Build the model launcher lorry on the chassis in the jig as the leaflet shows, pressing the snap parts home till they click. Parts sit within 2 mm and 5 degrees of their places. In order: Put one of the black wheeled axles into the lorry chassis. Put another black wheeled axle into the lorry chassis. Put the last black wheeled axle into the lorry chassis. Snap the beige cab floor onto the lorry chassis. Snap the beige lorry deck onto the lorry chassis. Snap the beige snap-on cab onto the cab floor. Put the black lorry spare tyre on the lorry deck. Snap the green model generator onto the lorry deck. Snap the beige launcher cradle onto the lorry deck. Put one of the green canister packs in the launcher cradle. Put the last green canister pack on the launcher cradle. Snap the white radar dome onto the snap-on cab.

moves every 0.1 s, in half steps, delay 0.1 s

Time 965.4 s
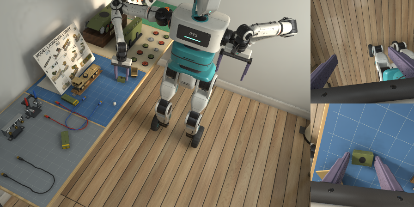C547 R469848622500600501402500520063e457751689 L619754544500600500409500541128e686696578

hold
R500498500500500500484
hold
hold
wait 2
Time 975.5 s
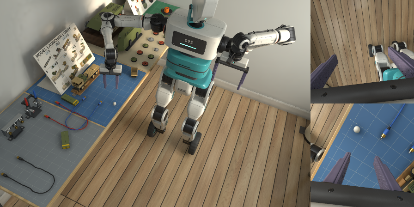C547 R457830582500600500400500498059e446756656 L611754527500600500409500541128e678697560

hold
hold
B499500500
B493500500
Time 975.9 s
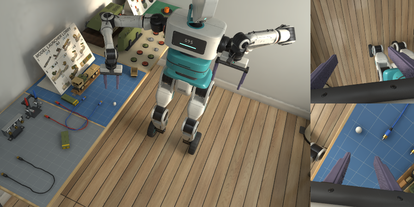C547 R457830582500600500400500498059e446756656 L611754527500600500409500541128e678697560

R500500500 B482500500
B469500500
B458500500
B449500500
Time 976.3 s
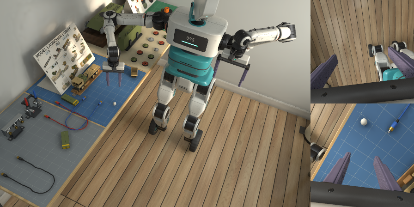C547 R462831593500600500400500498059e451756667 L616754538500600500409500541128e683697571

B442500500
B439500501
B438500501
B440500500
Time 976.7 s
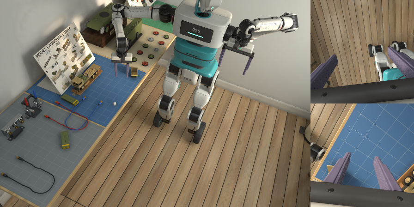C547 R473830618500600500400500498059e462756692 L628754563500600500409500541128e694697596

B445500500
B453500500
B462500500
B473500500
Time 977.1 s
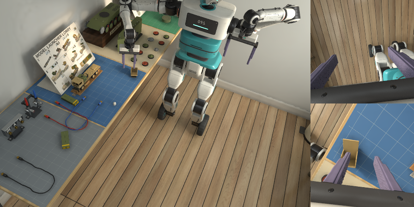C547 R483830639500600500400500498059e471756712 L638754584500600500409500541128e703697616

B485500500
hold
hold
hold
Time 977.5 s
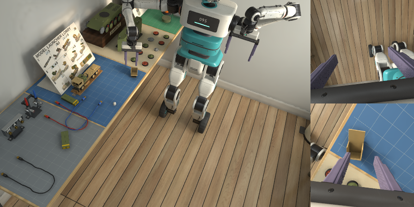C547 R484831641500600500400500498059e473756715 L638754586500600500409500541128e705697619

hold
hold
hold
hold
R516504494
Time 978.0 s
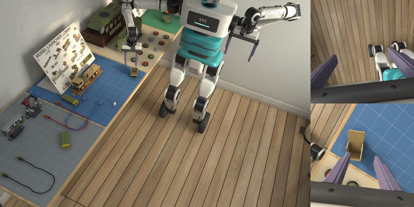C547 R484831641500600500400500498059e472756715 L638754586500600500409500541128e705697619

R530508488
R530512488
R522514490
R512510494
